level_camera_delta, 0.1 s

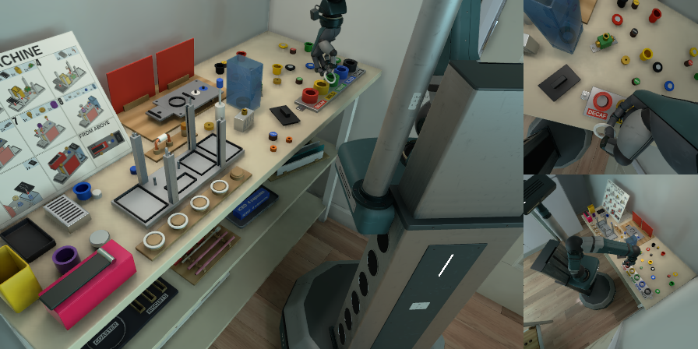R 235 529 1047, 35 71 -61, -35 70 62, 0, tips 18 38 106, 20 52 108, 6 45 63. Base. Camera 1471, 4 66 75, 100 -7 0

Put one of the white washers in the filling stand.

R465514508500492500501t500503498i501496498m500500500
